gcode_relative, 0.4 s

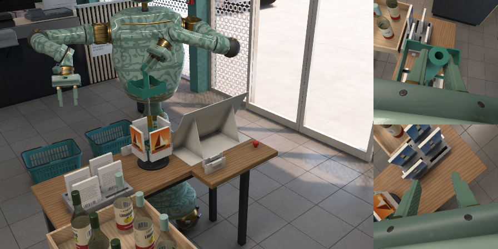R 523 -363 1145, 47 0 -88, 1 -100 0, 49. L 436 -29 1243, 38 -69 -62, -87 -49 1, 25. Base. Camera 2026 -35 1772, -88 10 -46, 13 99 -3

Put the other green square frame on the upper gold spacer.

T2 G91 G1 X-0.5 Y0.4 Z-37.5 A0.0 B0.0 C0.0 S18.9
